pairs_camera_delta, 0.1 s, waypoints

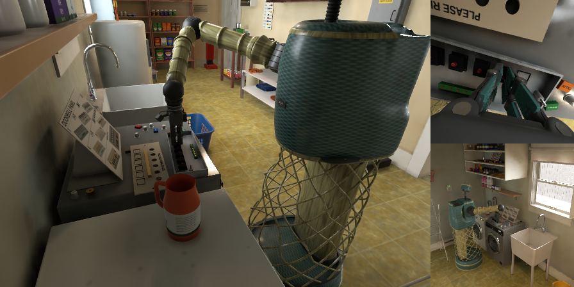R -175 -15 1151, -2 88 48, -25 -47 85, 10. Base. Camera 573, 1 -88 -47

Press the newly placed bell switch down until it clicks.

position x=+0 y=+1 z=+1 rotation rx=-0.1 ry=-0.3 rz=+0.4 grip=+1 | base forward=+0 left=+0 turn_left=+0.0
